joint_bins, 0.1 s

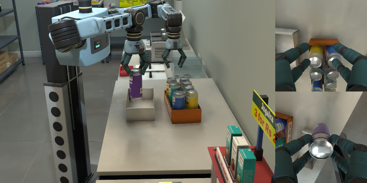R joints 119 60 -102 127 -71 92 26, 365 -196 258, 0 0 -100, -77 -64 0, 33, tips 20 -24 130, 19 25 131, -19 24 131, -19 -24 130. L joints 100 46 -98 111 -83 87 88, 438 153 192, 0 0 -100, 92 40 0, 44, tips 19 31 131, 19 -30 131, -19 -30 131, -19 31 131. Torso joints 682. Base. Camera 849 -1466 699, -33 87 -36, 94 34 -3

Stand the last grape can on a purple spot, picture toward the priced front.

125 106 128 107 130 126 135 42 128 128 128 128 128 128 128 128 128 128 128 128 128 128 128 128 128 128 128 100 128 128 128 128 128 128 128 128 128 128 128 128 128 128 128 128
